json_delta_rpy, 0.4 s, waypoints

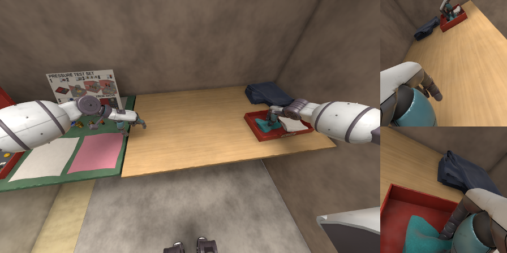R 682 -606 39, 0 1 -100, 95 -32 0, 3, tips 13 38 152, 25 67 155, 9 56 79. L 642 248 122, 3 -4 -100, -35 94 -5, 54, tips 22 -8 154, 21 -109 155, 9 -54 93. Base. Camera 153 -8 700, 64 -7 -77, -12 -99 0

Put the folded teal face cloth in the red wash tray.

{"right": {"position": {"x": -0.2, "y": -0.1, "z": 1.5}, "rotation": {"roll": -0.5, "pitch": 0.6, "yaw": 0.5}, "grip": 0.33, "thumb": {"thumb_x": 9.5, "thumb_y": -21.9, "thumb_z": 0.9}, "index": {"index_x": -3.6, "index_y": 33.8, "index_z": -0.2}, "middle": {"middle_x": 0.0, "middle_y": -0.3, "middle_z": 10.3}}, "left": {"position": {"x": 0.3, "y": -0.2, "z": 0.2}, "thumb": {"thumb_x": 0.2, "thumb_y": -0.1, "thumb_z": 0.1}, "index": {"index_x": 0.0, "index_y": 0.2, "index_z": 0.0}, "middle": {"middle_x": 0.0, "middle_y": -0.7, "middle_z": -0.5}}, "base": {"forward": 0.1, "left": 0.0, "turn_left": 0.0}}
